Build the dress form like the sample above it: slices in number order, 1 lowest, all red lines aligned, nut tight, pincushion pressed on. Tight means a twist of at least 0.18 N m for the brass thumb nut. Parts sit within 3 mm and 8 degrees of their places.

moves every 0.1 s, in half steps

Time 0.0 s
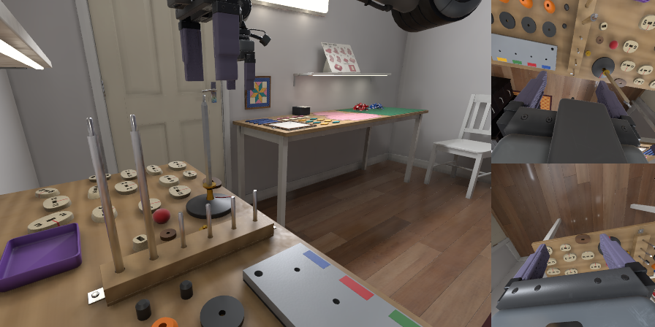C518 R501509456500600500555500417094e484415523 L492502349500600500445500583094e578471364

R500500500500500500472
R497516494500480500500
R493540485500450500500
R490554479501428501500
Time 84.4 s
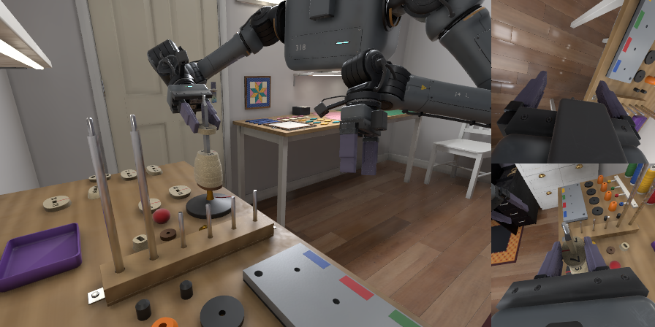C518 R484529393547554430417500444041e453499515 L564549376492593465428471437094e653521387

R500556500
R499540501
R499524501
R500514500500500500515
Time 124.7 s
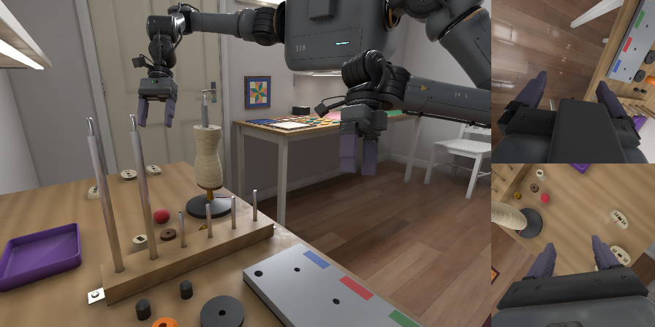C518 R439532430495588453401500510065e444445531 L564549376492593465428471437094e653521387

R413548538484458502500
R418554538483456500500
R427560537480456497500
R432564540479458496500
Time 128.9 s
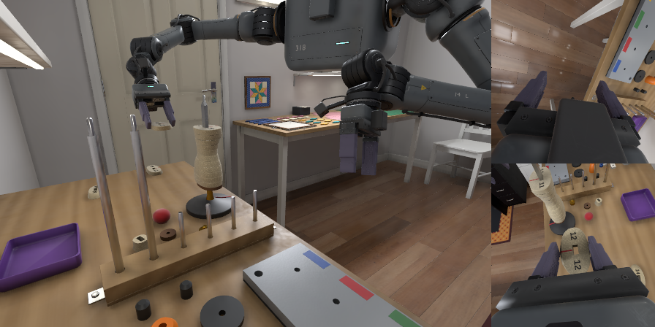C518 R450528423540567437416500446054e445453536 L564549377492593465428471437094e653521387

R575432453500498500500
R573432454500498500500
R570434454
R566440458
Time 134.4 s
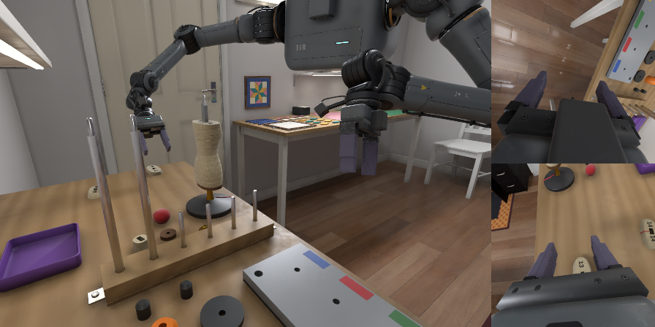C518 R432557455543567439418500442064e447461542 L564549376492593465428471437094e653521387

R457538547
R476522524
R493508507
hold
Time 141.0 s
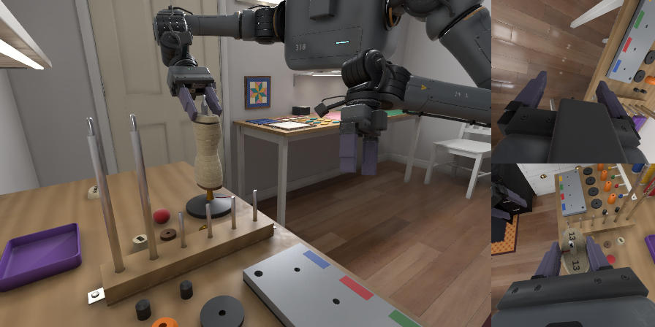C518 R484520393541567438417500445047e441453508 L564549376492593465428471437094e653521387

hold
hold
hold
hold
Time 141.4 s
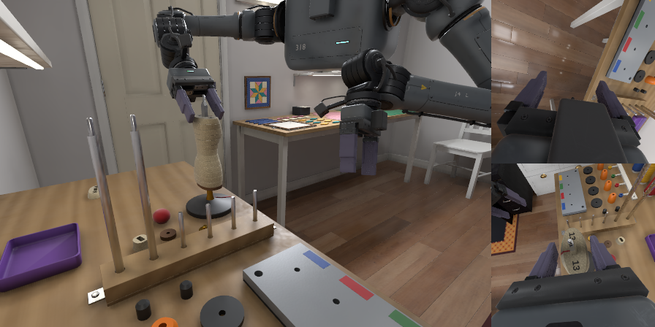C518 R484521393541567438417500445063e441454508 L564549376492593465428471437094e653521387

hold
hold
hold
R479494530
R455488563500500500495e503486571
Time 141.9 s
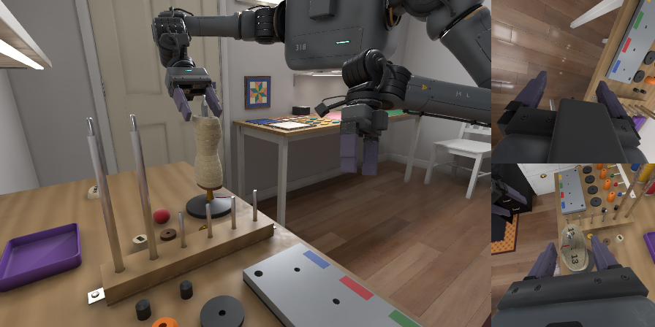C518 R482520396541567438417500445063e441453511 L564549376492593465428471437094e653521387

R441492580
R434502576500502500500
R428520561500504500500
R421538552500508500495
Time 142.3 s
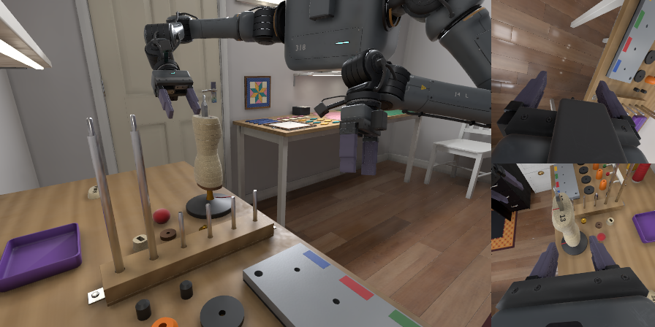C518 R466522413540567437415500447054e443453529 L564549376492593465428471437094e653521387

R417546550500508500500
R416544549501508501500
R417544547501508501500
R417544547500508500500
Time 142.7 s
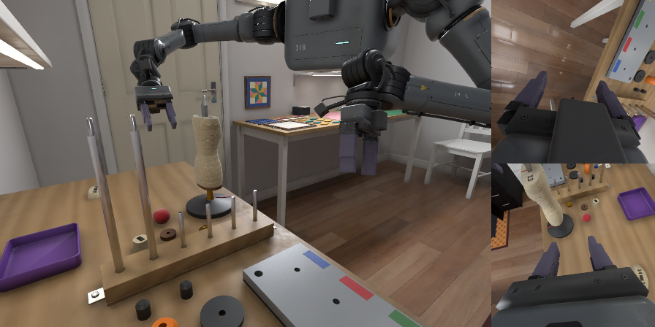C518 R447532424536567435412500452054e445456537 L564549376492593465428471437094e653521387

R417544547500508500500e503504514
R417544547500508500500
R417544547500510500500
R418544549500510500500
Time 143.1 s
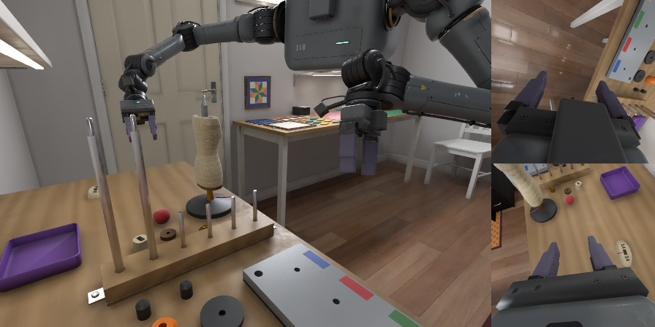C518 R431541434532567433410500457054e446458539 L564549376492593465428471437094e653521387

R418544549501508501500
R417544547501508501500
R417544547500508500500
R417544547500508500500
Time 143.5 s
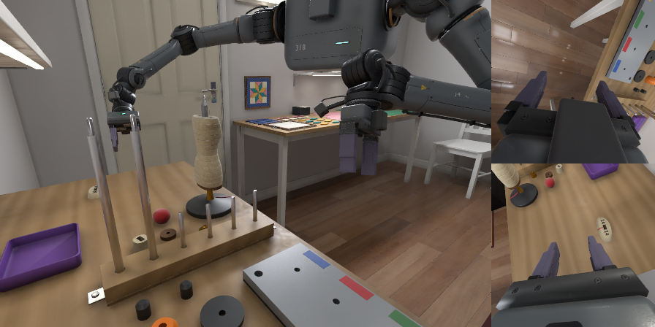C518 R410552446527567431407500463054e445462537 L564549376492593465428471437094e653521387

R417544547500510500500
R420542547500510500500
R428538542501508501500
R441532534501506501500
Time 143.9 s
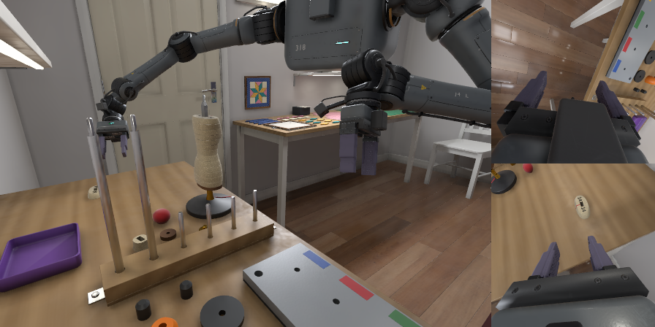C518 R395560455524567430405500469054e444469530 L564549377492593465428471437094e653521387

R466518517
R489506506
hold
hold
B501501501
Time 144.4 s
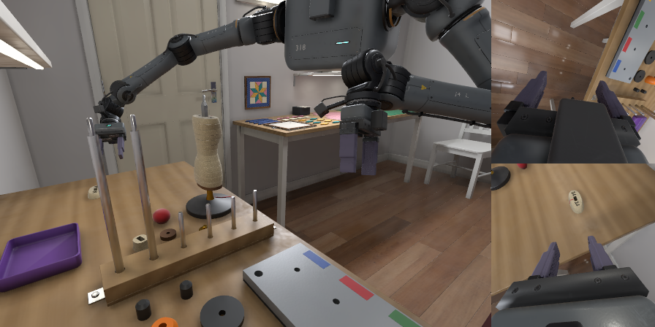C518 R391562457522567429405500470054e444471527 L564549376492593465428471437094e653521387

B505506511
B512516528
B518526542
B520528545
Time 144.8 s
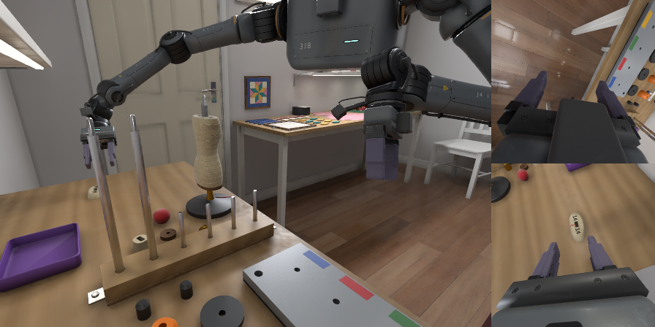C518 R395562430529567432408500461054e442471509 L575549366496593465435471430094e661521385

B516523536
B508511518
hold
hold
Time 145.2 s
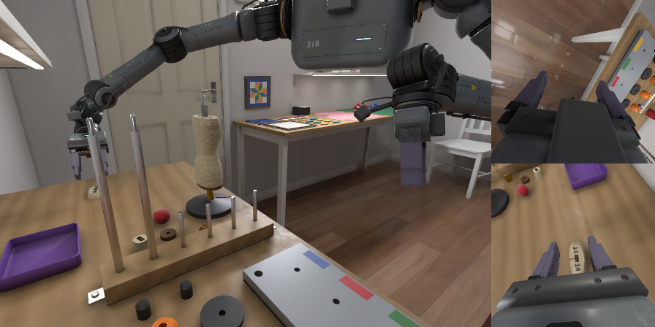C518 R399562415532567433410500457054e442471492 L582549360497593465438471427094e669521383

hold
hold
hold
hold
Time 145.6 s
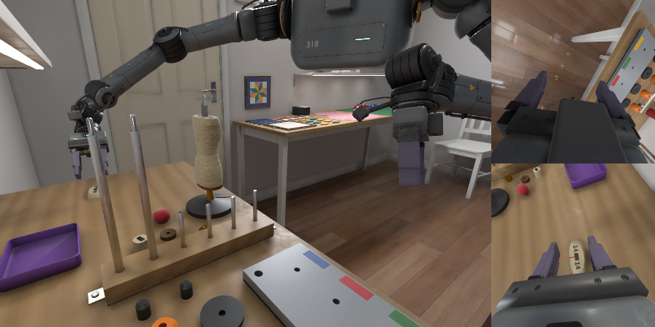C518 R399562416532567433410500457054e442471493 L582549361497593464438471427094e668521383

hold
hold
hold
R500528500
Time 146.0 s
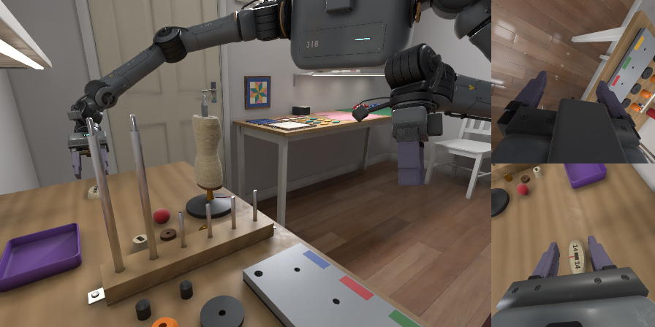C518 R399563416532567433410500457054e442471493 L581549361497593465438471427094e668521383

R499556501500502500500
R500556500
R500544500499502501495
R499526499
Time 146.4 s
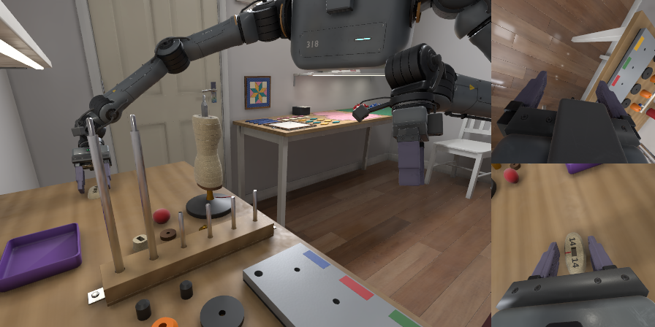C518 R399574417531567433409500458054e444480488 L582549361497593464438471427094e668521383

R499514501
hold
R499504499500500500495
hold
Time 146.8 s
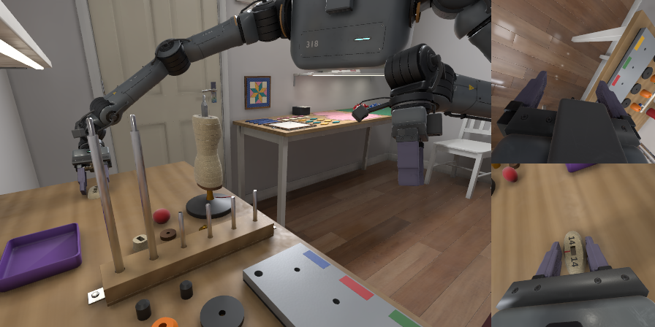C518 R398574417532566432409500458045e444482487 L581549361497593465438471427094e668521383

R500504500501500501495
hold
R500504500501500501495
hold
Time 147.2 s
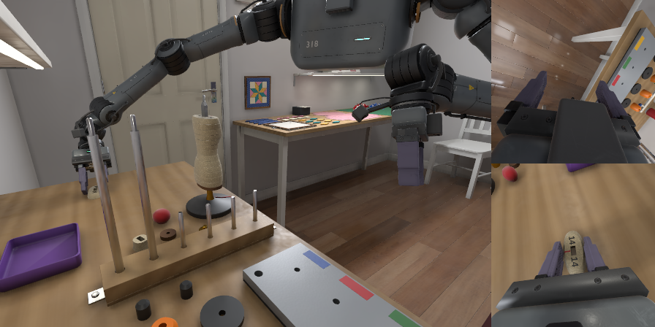C518 R398574417532567433409500458039e444482486 L581549361497593465438471427094e668521383

hold
hold
R508466497500500500495
R521428496
R542414497500498500500
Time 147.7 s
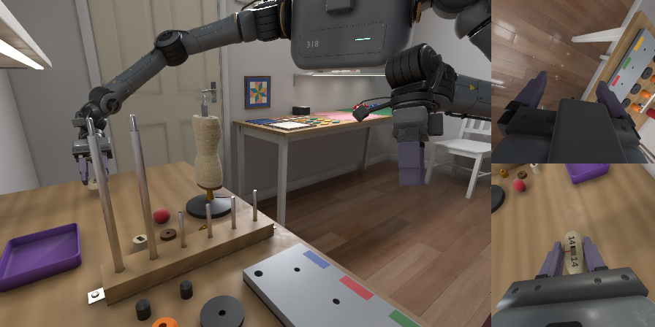C518 R402564416531567433409500458039e442474492 L581549361497593465438471427094e668521383

R569422495500496500500
R586430489500494500500
R590432488501494499500
R586430489500494497500
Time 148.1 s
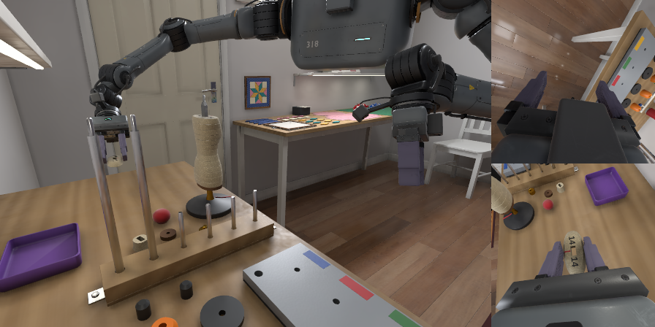C518 R420549414533567434411500455039e443461509 L582549361497593465438471427094e668521384

R583430489499494499500
R585430488500494500500
R588432488501494499500
R585432488499494499500
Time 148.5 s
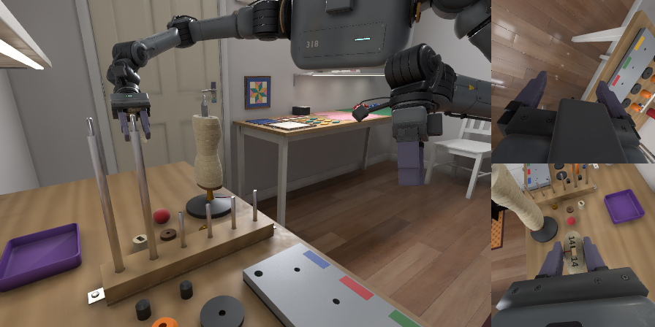C518 R439533411536567435413500451039e446458520 L582549361497593465438471427094e668521384

R583432489499494499500
R583432489501494499500
R585432488501494499500
R585432488500494500500
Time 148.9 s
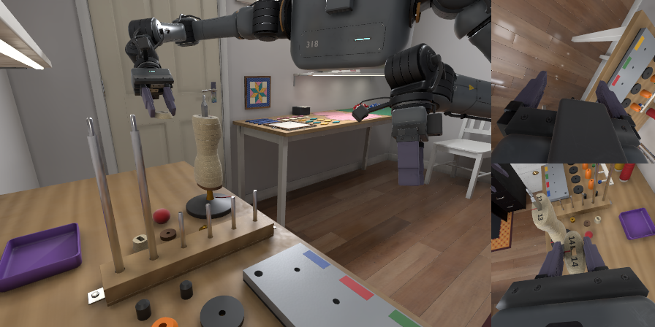C518 R458518409539567437415500448039e449456525 L581549361497593465438471427094e668521383

R583434489
R575440492499496499500
R561450492499494499500
R540468494
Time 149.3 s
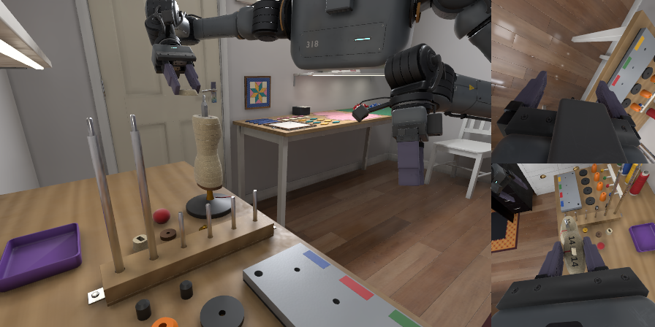C518 R473506407541567438416500445039e449455526 L582549361497593465438471427094e668521383

R521484496
R508492497
hold
R500500500
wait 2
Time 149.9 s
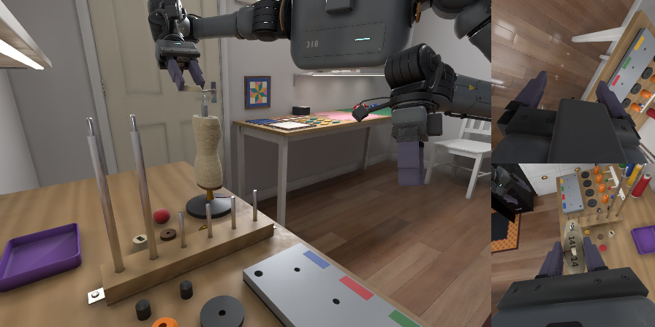C518 R475505406541567438417500445039e449455526 L581549361497593465438471427094e668521383

R515500479
R529500456
R535502447
R532502450e481486445
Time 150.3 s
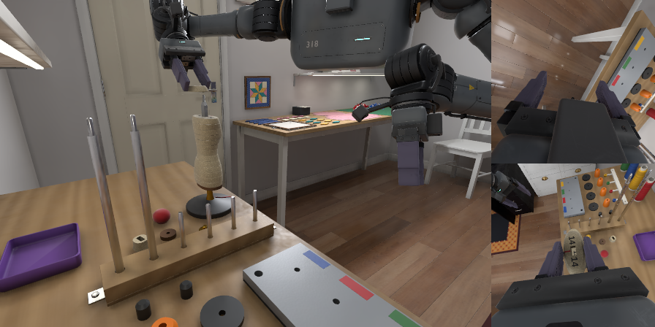C518 R480505399541567438417500445039e445453517 L581549361497593464438471427094e668521383

R525502463e487484456
R517500474500500500500
R508500489
R503502497
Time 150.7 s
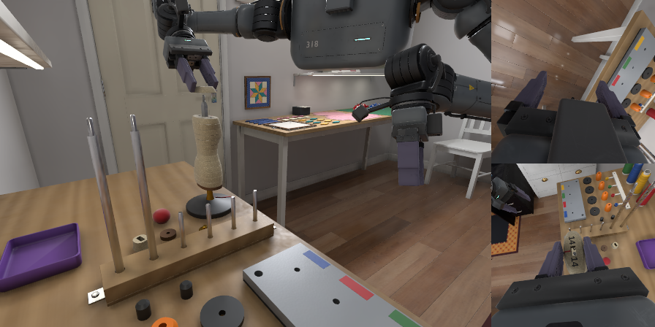C518 R484505393541567438417500445039e443451510 L581549361497593464438471427094e668521383

R500510500
R500518500
R500524500
R501528501
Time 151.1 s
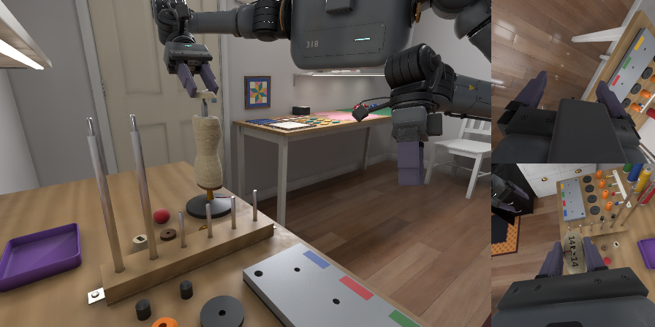C518 R484509393541567438417500445039e443452510 L581549361497593465438471427094e668521383

R501530501
R500530500
R500530500
R500532500
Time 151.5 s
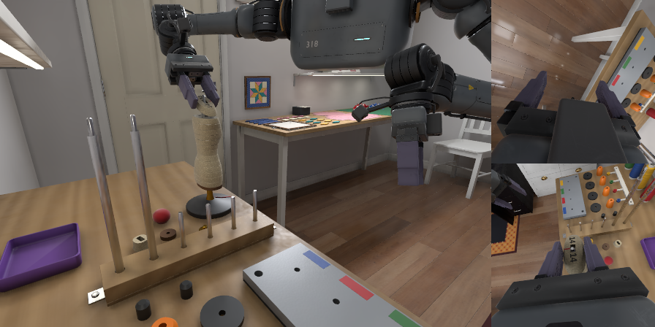C518 R484514393541567438417500444040e443454509 L581549361497593465438471427094e668521383

R500526500
R499518501503502500514
R500508500
R500502500500500500500
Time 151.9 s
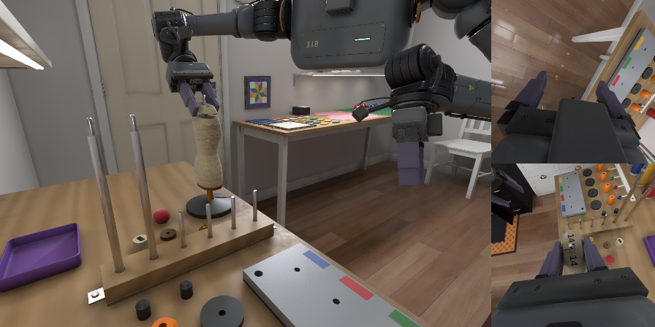C518 R484518393541567438417500445039e443455509 L582549361497593465438471427094e668521383

hold
hold
hold
hold
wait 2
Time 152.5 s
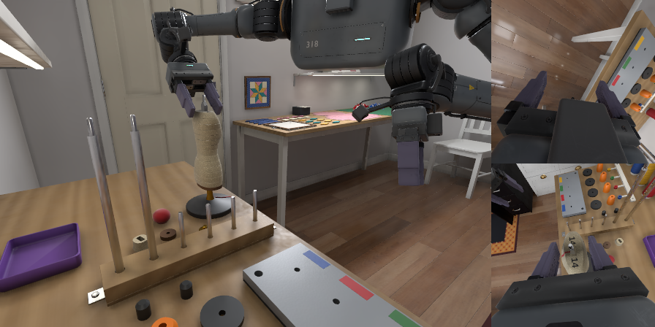C518 R484518393541567438417500445054e443455509 L581549361497593465438471427094e668521383

R480494528
R458490557500498500495
R444496568500496500500
R440510556500492500500
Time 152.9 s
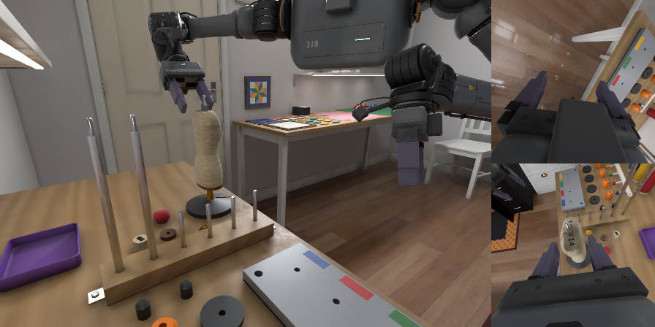C518 R478517401542567438417500444054e446456520 L581549361497593465438471427094e668521384

R439536516499484499500
R443560481499476499500
R453568454500476500495
R463566441503482500500e472500394
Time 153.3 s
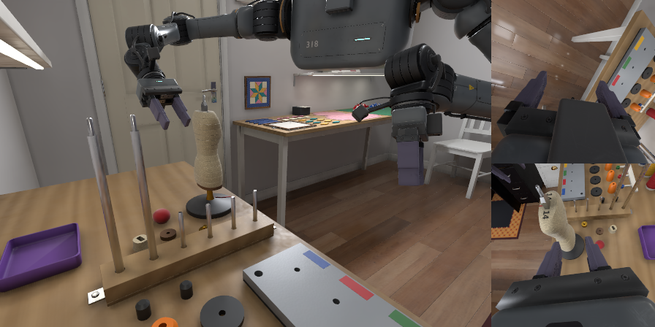C518 R465526403551566444426500433044e443457511 L581549361497593464438471427094e668521383

R474564432504486501495
R480562427503488503500
R485560424501490501500
R488556421500492503500
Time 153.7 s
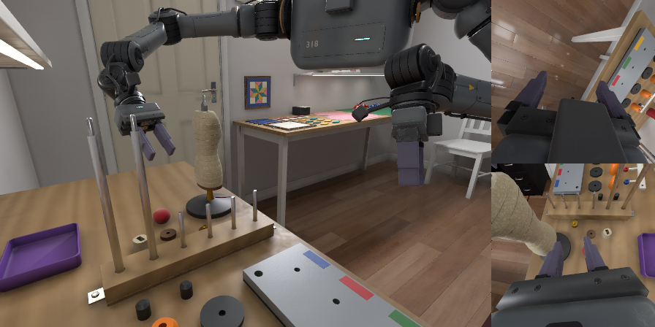C518 R459542385557567452435502424039e440460486 L581549361497593464438471427094e668521383

R491556418500492503500
R494554418499492501500
R495554417499494501500
R495554419499494501500
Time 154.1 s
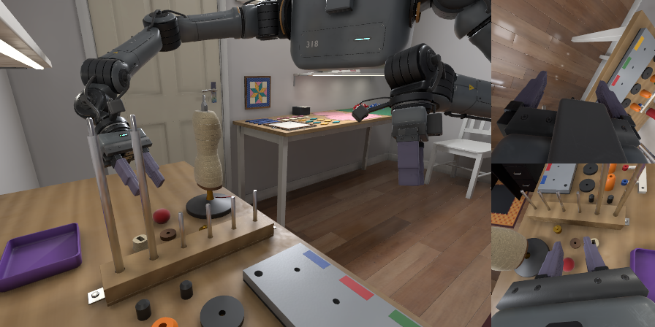C518 R457554367559567456440501420039e445467462 L581549361497593464438471427094e668521383

R497550429499494501500
R495540442497496500500
R495522468
hold
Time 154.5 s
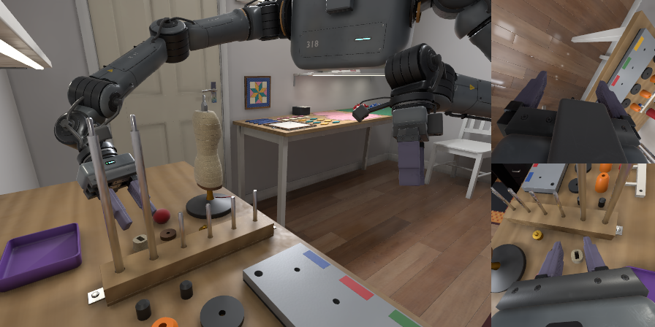C518 R457562354561567457443500418039e454475445 L582549360498593464438471427094e668521383

hold
hold
R500528500
R500556500500502500500
